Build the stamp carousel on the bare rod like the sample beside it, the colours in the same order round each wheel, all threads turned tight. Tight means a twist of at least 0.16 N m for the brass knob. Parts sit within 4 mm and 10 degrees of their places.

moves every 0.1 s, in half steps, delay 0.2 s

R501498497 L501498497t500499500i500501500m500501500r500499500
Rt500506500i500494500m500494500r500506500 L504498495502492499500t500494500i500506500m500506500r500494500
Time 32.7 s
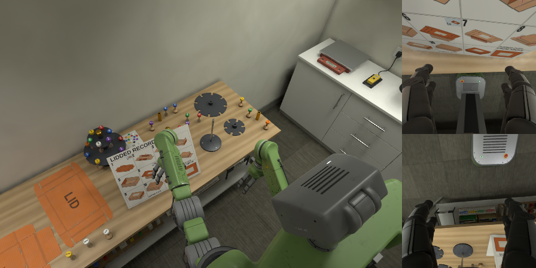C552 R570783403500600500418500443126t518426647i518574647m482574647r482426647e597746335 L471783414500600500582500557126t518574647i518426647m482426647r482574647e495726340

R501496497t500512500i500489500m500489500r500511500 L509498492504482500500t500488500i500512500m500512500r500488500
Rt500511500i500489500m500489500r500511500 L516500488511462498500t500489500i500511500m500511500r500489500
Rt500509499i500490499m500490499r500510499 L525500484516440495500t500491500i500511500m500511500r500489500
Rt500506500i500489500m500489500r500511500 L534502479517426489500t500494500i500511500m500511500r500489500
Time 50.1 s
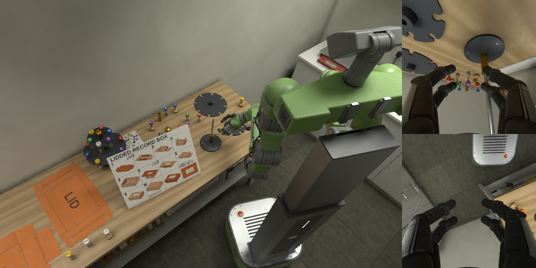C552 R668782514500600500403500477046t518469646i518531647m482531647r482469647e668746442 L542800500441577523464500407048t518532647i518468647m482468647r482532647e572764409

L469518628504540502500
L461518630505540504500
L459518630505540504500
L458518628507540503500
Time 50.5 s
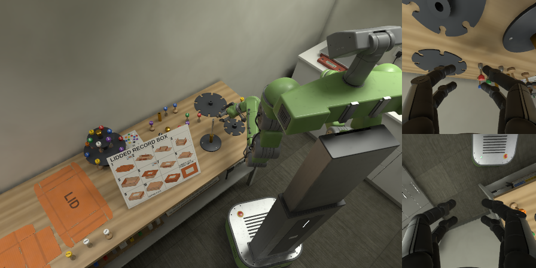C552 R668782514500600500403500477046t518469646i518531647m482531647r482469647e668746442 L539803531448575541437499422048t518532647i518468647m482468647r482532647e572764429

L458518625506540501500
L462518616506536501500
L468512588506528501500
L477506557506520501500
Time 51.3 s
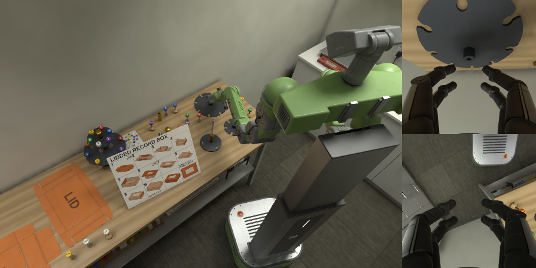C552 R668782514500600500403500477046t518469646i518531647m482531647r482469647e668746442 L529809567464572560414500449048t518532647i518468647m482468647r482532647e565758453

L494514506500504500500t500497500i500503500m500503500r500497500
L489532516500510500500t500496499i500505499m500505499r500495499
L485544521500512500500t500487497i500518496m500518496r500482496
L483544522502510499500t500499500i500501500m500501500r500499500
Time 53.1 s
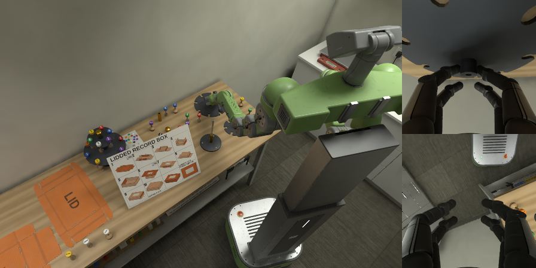C552 R668782514500600500403500477046t518469646i518531647m482531647r482469647e668746442 L526821573471572563409500458025t518519647i518478647m482483647r482517647e561753461

L499490498t500473484i500539477m500532479r500468479
L500474496t500471483i500541475m500528481r500472481
L500446488502496499500t500469483i500543474m500527482r500473482
L500424474502492499500m500527483r500473483
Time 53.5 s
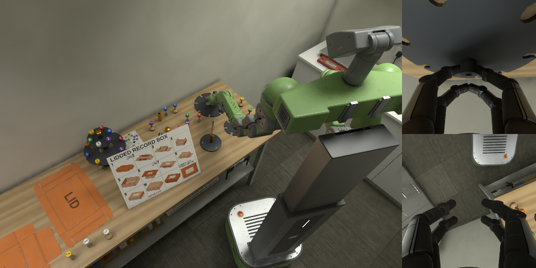C552 R668782515500600500403500477046t518469646i518531647m482531647r482469647e668746442 L525820572471572563409500458021t518517646i518480646m482495641r482505641e561753461

L501408457501486502500t500470485
L501402445501480502500
L499402439500478500500
L499404439500478500500
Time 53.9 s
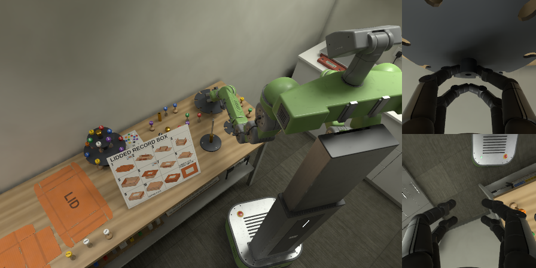C552 R668782514500600500403500477046t518469646i518531647m482531647r482469647e668746442 L525805566467572561412500452021t518517646i518480646m482495641r482505641e563757454

L499404439500476500500
L499404439500476500500
L498404437500476500500
L498402437498476501500
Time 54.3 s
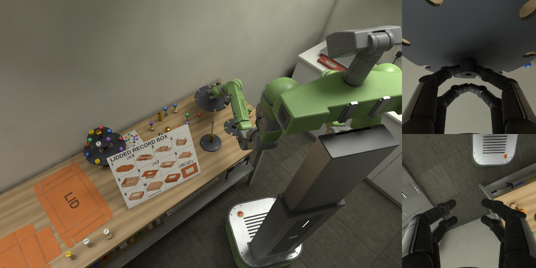C552 R668782514500600500403500477046t518469646i518531647m482531647r482469647e668746442 L525786553458572555421501438021t519517646i518480646m482495641r482505641e566759445

L498404437498476501500
L500406436500476500500
L499422430500476500500
L498440421500476500500
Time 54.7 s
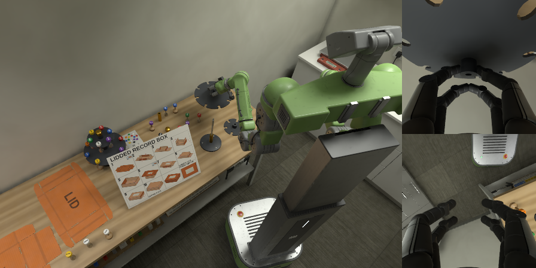C552 R668782514500600500403500477046t518469646i518531647m482531647r482469647e668746442 L524767540449572547432500426021t519517646i518480646m482495641r482505641e568758443

L497468409498476501500
L498490400498476501500
L497506391498476501500
L497512391500476500500
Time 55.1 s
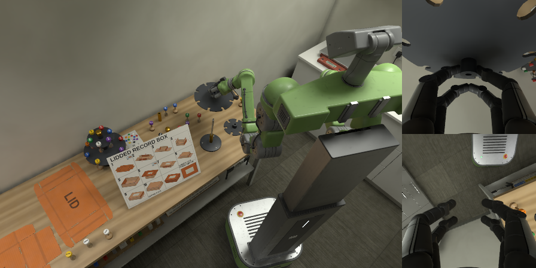C552 R668782514500600500403500477046t518469646i518531647m482531647r482469647e668746442 L524757523442572538445500416021t519517646i518480646m482495641r482505641e569757439

L497514393500478500500
L496512403498478501500
L496510427498482501500
L498506452
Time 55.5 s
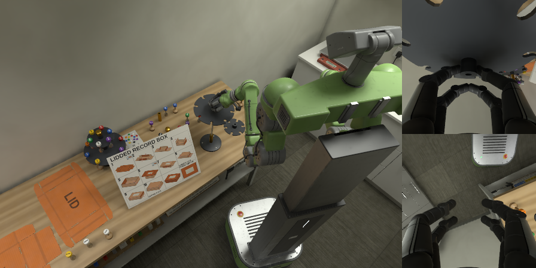C552 R668782514500600500403500477046t518469646i518531647m482531647r482469647e668746442 L523760500437572529459501409021t519517646i518480646m482495641r482505641e571760422

L498502475500494500500
hold
hold
hold
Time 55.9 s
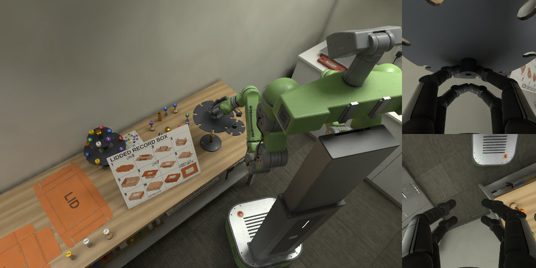C552 R668782514500600500403500477046t518469646i518531647m482531647r482469647e668746442 L522761492435572525465501406021t519517646i518480646m482495641r482505641e573760414

L502500496496500498500
L501506494
L500514496497500495500
L500520496499500494500
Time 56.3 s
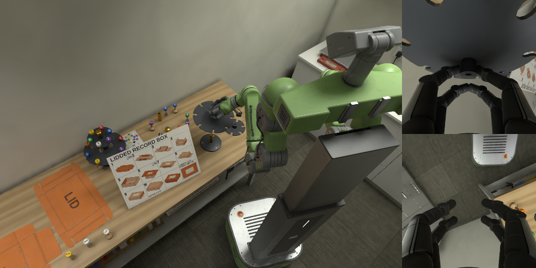C552 R668782514500600500403500477046t518469646i518531647m482531647r482469647e668746442 L522762492435572523466500406021t519517646i518480646m482495641r482505641e572760414

L501528497
L501538497
L502556496500502500500
L502576496500504500500
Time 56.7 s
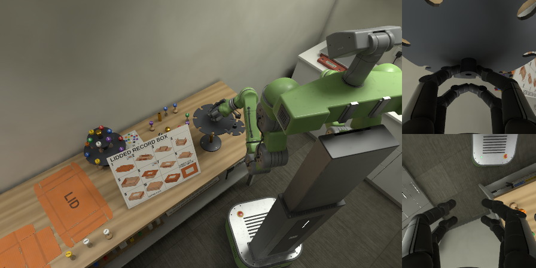C552 R668782514500600500403500477046t518469646i518531647m482531647r482469647e668746442 L522769492437574523466500406021t519517646i518480646m482495641r482505641e573761412

L502594496500506500500
L502604496
L502596496502504499500
L502576499502504499500
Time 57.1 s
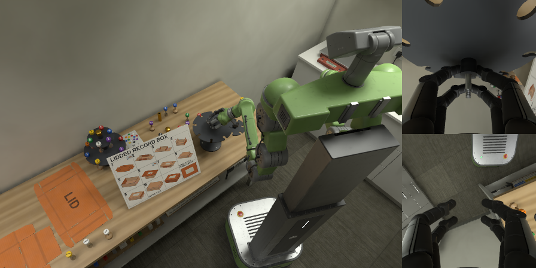C552 R668782514500600500403500477046t518469646i518531647m482531647r482469647e668746442 L522785492438574524463499407021t519517646i518480646m482495641r482505641e574763406

L502546499500504500500
L502522496
L502506496
hold
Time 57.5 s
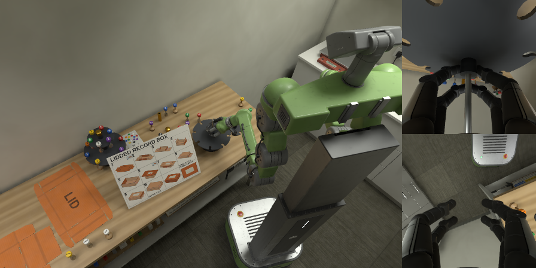C552 R667782514500600500403500477046t518469646i518531647m482531647r482469647e668746442 L522800492438574525461499408021t519517646i518480646m482495641r482505641e575764401

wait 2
L501500497t500484493i501524490m500515492r500485492
Lt501500500i500501500m500501500r500499500
Lt500501500i500499500m500499500r500501500
Lt500501500i500499500m500499500r500501500
Lt500501499i500499499m500499499r500501499
Lt500502500i500499500m500498500r500502500
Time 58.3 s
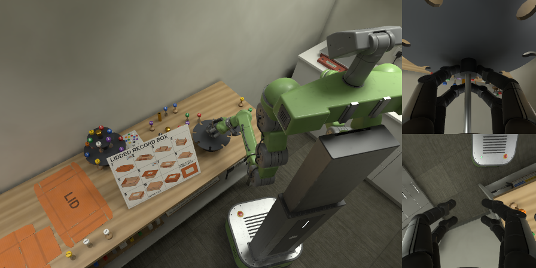C552 R668782514500600500403500477046t518469646i518531647m482531647r482469647e668746442 L522800491438574526461499408026t519519646i518477647m482493642r482507642e575764400

Lt500509500i500492500m500486502r500514502
Li500491500m500483503r500517503
Li500494500m500484503r500516503
Li500499500m500490502r500510502
Li500502500
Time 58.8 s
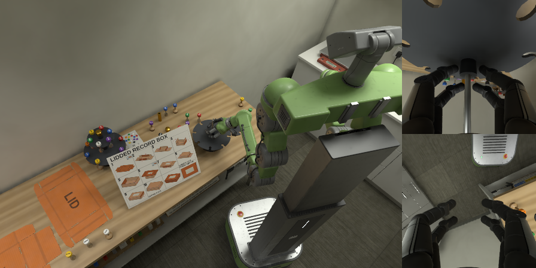C552 R668782514500600500403500477046t518469646i518531647m482531647r482469647e668746442 L522801491438574526461499408042t519528646i518470646m482479644r482521644e575764400

Lm500497501r500503501
hold
hold
L510496496
L521490492
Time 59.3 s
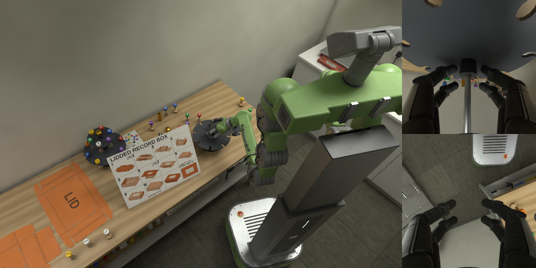C552 R668782514500600500403500477046t518469646i518531647m482531647r482469647e668746442 L522801491438574526461499408042t519529646i518471646m482472646r482528646e575764400

L536480487
L549468481
L549452481
L542434483
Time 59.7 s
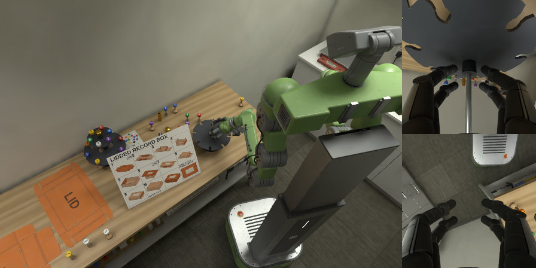C552 R668782514500600500403500477046t518469646i518531647m482531647r482469647e668746442 L528798490438574526461499408042t519529646i518471646m482472646r482528646e574763398

L524408490500502500500
L511390495
L498384504501502502500
L485392514
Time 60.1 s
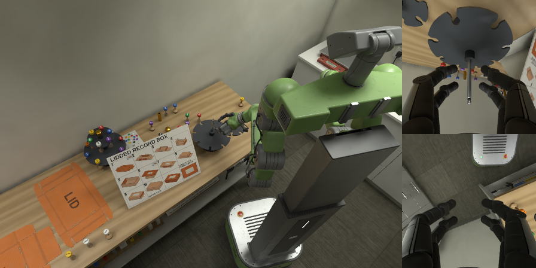C552 R668782514500600500403500477046t518469646i518531647m482531647r482469647e668746442 L535782487438574527460500408042t519529646i518471646m482472646r482528646e572762397

L463418535
L442450555500502500500
L424478574501502502500
L412492586501502502500
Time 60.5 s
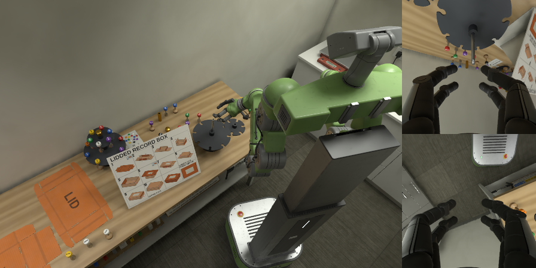C552 R668782514500600500403500477046t518469646i518531647m482531647r482469647e668746442 L528761494439574528459500409042t519529646i518471646m482472646r482528646e572760414

L406498592501502502500
L406498592502504503500
L409500588
L411502587
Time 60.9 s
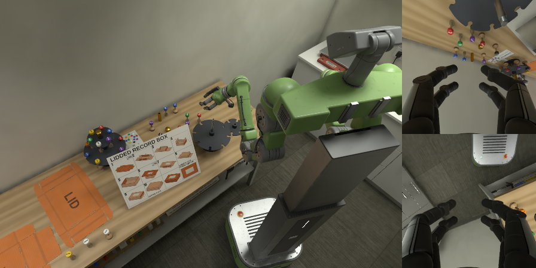C552 R668782514500600500403500477046t518469646i518531647m482531647r482469647e668746442 L512761511438573528458499409042t519529646i518471646m482472646r482528646e569759430

L415516582504504502500
L423534577
L433564566
L442586558502504503500
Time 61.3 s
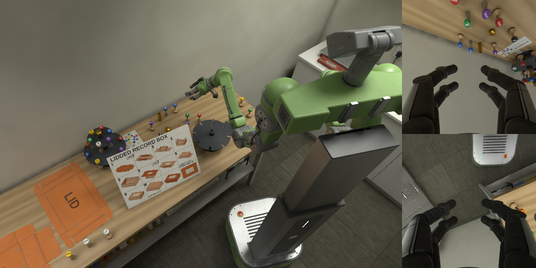C552 R668782514500600500403500477046t518469646i518531647m482531647r482469647e668746442 L493763529438572530456499410042t519529646i518471646m482472646r482528646e559755447

L449602551
L453608549
L454606548504504500500
L459598544
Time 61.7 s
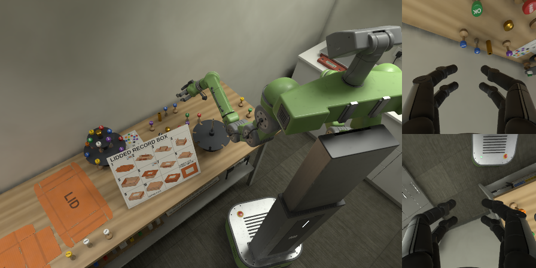C552 R668782514500600500403500477046t518469646i518531647m482531647r482469647e668746442 L480781541437572531455499411042t519529646i518471646m482472646r482528646e554754454

L470572531
L483548518503502501500
L495524508
hold
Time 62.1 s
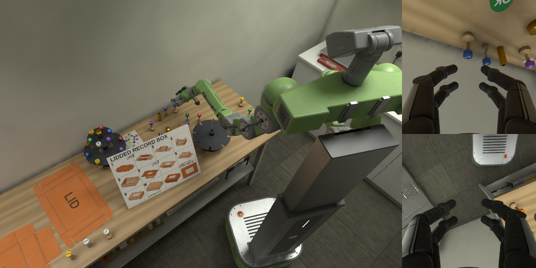C552 R667782514500600500403500477046t518469646i518531647m482531647r482469647e668746442 L472798550438571532454500411042t519529646i518471646m482472646r482528646e548749461

hold
hold
hold
hold
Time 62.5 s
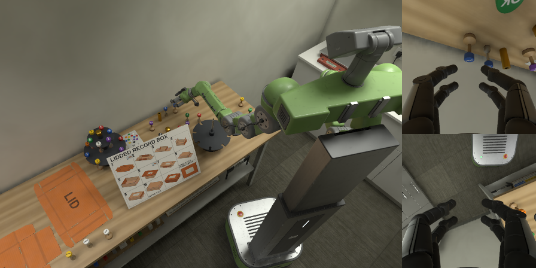C552 R668782514500600500403500477046t518469646i518531647m482531647r482469647e668746442 L472800550438571533453500412042t519529646i518471646m482472646r482528646e547749462

L500500500
hold
L502498499
hold
hold
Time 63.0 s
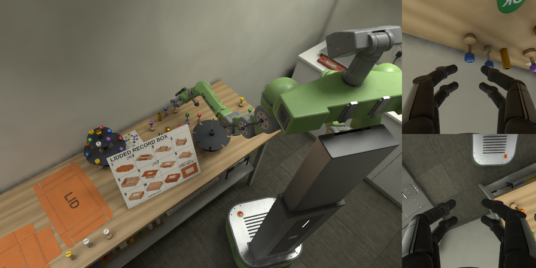C552 R668782514500600500403500477046t518469646i518531647m482531647r482469647e668746442 L472801551438571533453500412042t519529646i518471646m482472646r482528646e547749462

hold
L489518505499500503500t500499500i500501500
L479536511t500493498i500512497m500512497r500488497
L477540512t500499500i500502500m500502500r500498500
L480534510t500496500i500507499m500507499r500493499
L489520502t500486496i500519494m500519494r500481494
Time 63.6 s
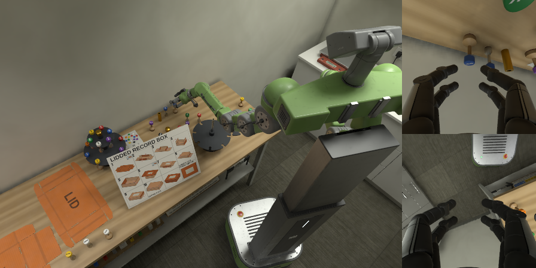C552 R668782514500600500403500477046t518469646i518531647m482531647r482469647e668746442 L469805552437570533453499412036t519526646i518474646m482474646r482526646e545746465

Lt500499500i500502500m500502500r500498500
L502498496t500505502i500492503m500492503r500508503
Lt500506502i500489503m500487504r500513504
Li500494501
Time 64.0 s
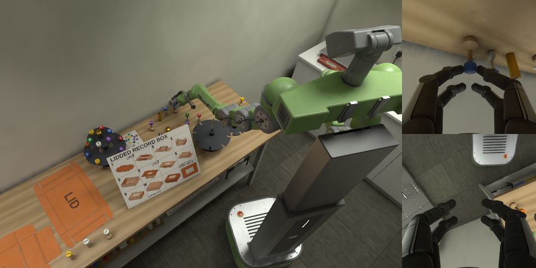C552 R667782514500600500403500477046t518469646i518531647m482531647r482469647e668746442 L467810553437570533453500412023t519521645i518482645m482485644r482515644e543742468

Lt500501500
Li500501500
hold
L502494496
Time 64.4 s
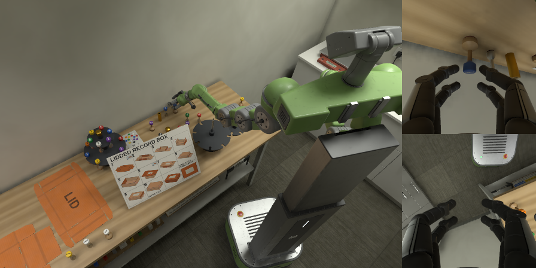C552 R668782514500600500403500477046t518469646i518531647m482531647r482469647e668746442 L467810553437570533453500412035t519526647i518474647m482475647r482525647e542742468

hold
hold
hold
L500498500t500498500i500503500m500503500r500497500
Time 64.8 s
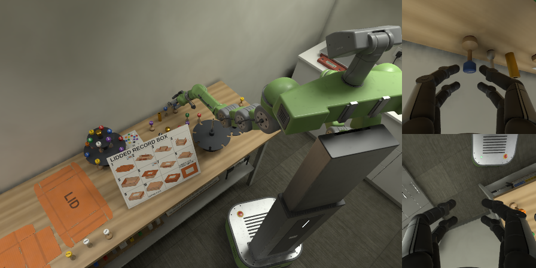C552 R667782514500600500403500477046t518469646i518531647m482531647r482469647e668746442 L467809553437570533453500412034t519526646i518475647m482475647r482525647e543743468

L502500499t500492500i500509500m500509500r500491500
Lt500488500i500512500m500512500r500488500
L502496496t500494500i500502500m500505500r500495500
L501486497t500492497i500514495m500513495r500487495
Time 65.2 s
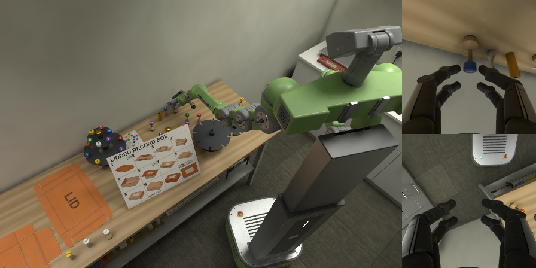C552 R667782514500600500403500477046t518469646i518531647m482531647r482469647e668746442 L467810553437570533453500412024t519520647i518480647m482480647r482520647e543742468

L503474493500498500500t500482491i500531484m500526486r500474486
L511452479500496500500t500472484i500543472m500537475r500463475
L524434459500492500500i500541474m500528481r500472481
L535422435500488500500t499470484i500542474m500529481r500471481
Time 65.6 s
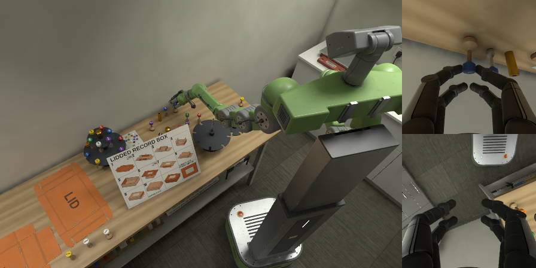C552 R667782514500600500403500477046t518469646i518531647m482531647r482469647e668746442 L467807553437570533454500411018t519517646i518483646m482494642r482506642e543743467

L545416417500486500500
L550416407500484500500i500542473
L549416405500482500500
L549416405500480500500
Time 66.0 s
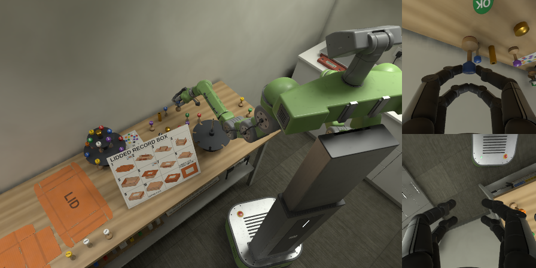C552 R667782514500600500403500477046t518469646i518531647m482531647r482469647e668746442 L473792541435571528460500408016t518516646i518484646m482495642r482505642e551753455

L549418405498480501500
L550420407498480501500
L549424405498482501500
L552446402497482499500
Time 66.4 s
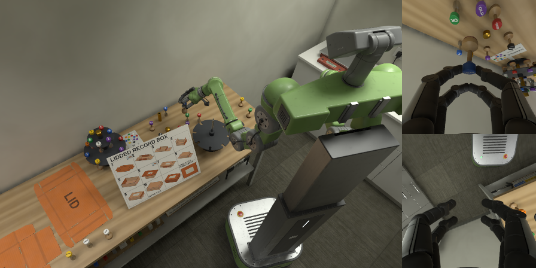C552 R668782514500600500403500477046t518469646i518531647m482531647r482469647e668746442 L484775521432571521471501404016t518516646i518484646m482495642r482505642e558758443

L554474398499480498500
L556510394500480500500
L557536391498480501500
L556548389497482499500
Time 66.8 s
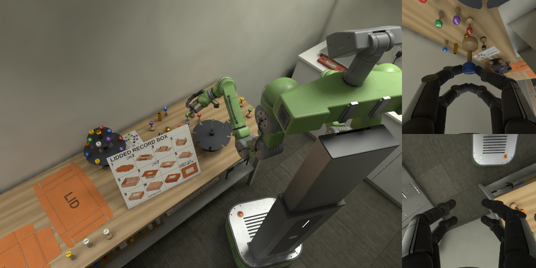C552 R668782514500600500403500477046t518469646i518531647m482531647r482469647e668746442 L496764498430571512485501401016t518516646i518484646m482495642r482505642e567761428

L556550389497482499500
L557552388498482501500
L557554391500480500500
L549564405500480500500
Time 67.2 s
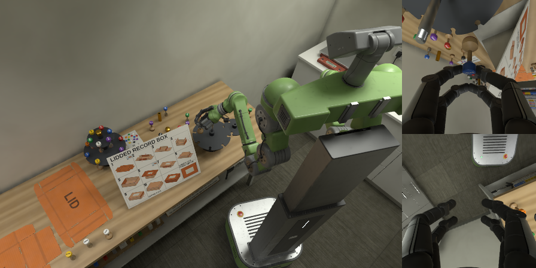C552 R668782514500600500403500477046t518469646i518531647m482531647r482469647e668746442 L507772478430571504495501400016t518516646i518484646m482495642r482505642e574762411

L537576427498482501500
L524584466497486499500
L513580501499488498500t501471484i499542473
L507558522i499542473
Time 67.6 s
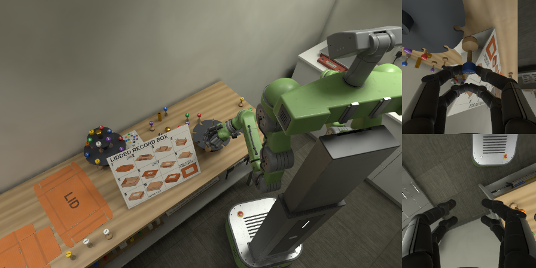C552 R668782514500600500403500477046t518469646i518531647m482531647r482469647e668746442 L517785458429570494509501400016t518516646i518484646m482495642r482505642e579759389

L503532524i499542473
L502512515i499542473
Li499542473
Li499542473
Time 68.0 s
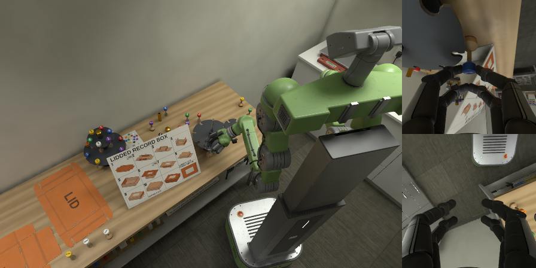C552 R668782514500600500403500477046t518469646i518531647m482531647r482469647e668746442 L519798460430571490514500401016t519516646i518484646m482495642r482505642e577761391

Li499542473
Li499542473
L500498507500498500500i499542473
L502500515i499542473
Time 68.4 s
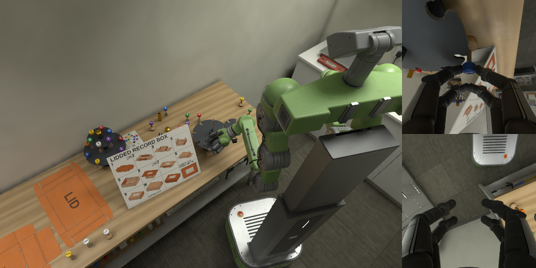C552 R668782514500600500403500477046t518469646i518531647m482531647r482469647e668746442 L519798461430571490514500401016t519516646i518484646m482495642r482505642e577761392

L502502522i499542473
L503504524i499542474
L502506515i499542474
L501510506i499542473
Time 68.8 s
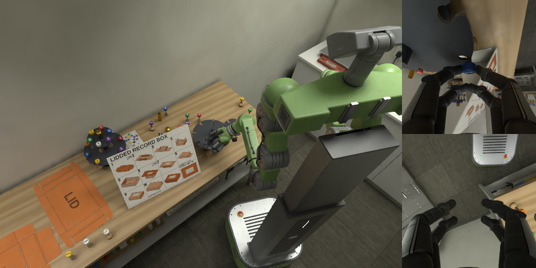C552 R668782514500600500403500477046t518469646i518531647m482531647r482469647e668746442 L519799464430571490515500401016t519516646i518484646m482495642r482505642e576762395

Li499542473
Li499542474
Li499542474
Li499542474
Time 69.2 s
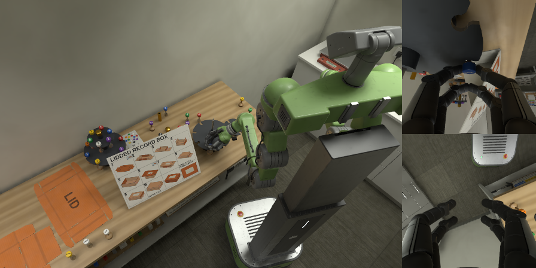C552 R668782514500600500403500477046t518469646i518531647m482531647r482469647e668746442 L519800466430571490515500401016t519516646i518484646m482495642r482505642e575763397

Lt500477489i499534482m500523486r500477486
L499500498t500492497i500513496m500508496r500492496
L499502498t500501500i500500501m500499500r500501500
Lt500501500i500499500
L502500499t500501500i500499499m500499500r500501500
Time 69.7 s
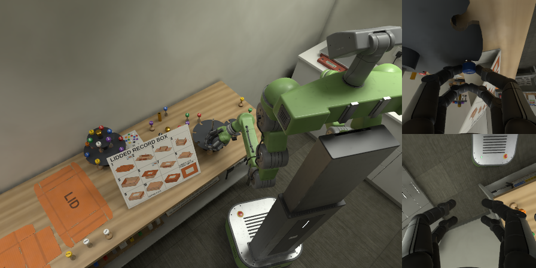C552 R668782514500600500403500477046t518469646i518531647m482531647r482469647e668746442 L519800466430571490515500401018t519517646i518483647m482494642r482506642e575763397

Lt500502500i500499499m500499500r500501500
Lt500506500i500495499m500492501r500508501
Lt500509500i500491500m500485503r500515503
Lt499506500i500493500m500485503r500515503
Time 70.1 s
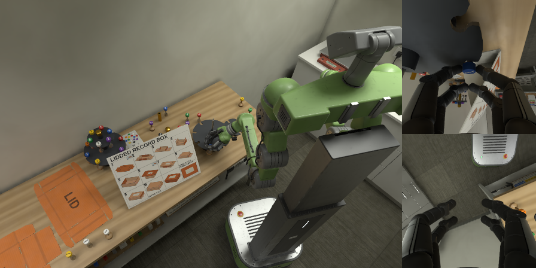C552 R668782514500600500403500477046t518469646i518531647m482531647r482469647e668746442 L519801466430571490515500401023t519520646i518481646m482492643r482508643e575763397

L502494499i500497500
L506484499t500502500i500497500m500491501r500509501
L509462499500502500500m500494501r500506501
L512434500501504497500
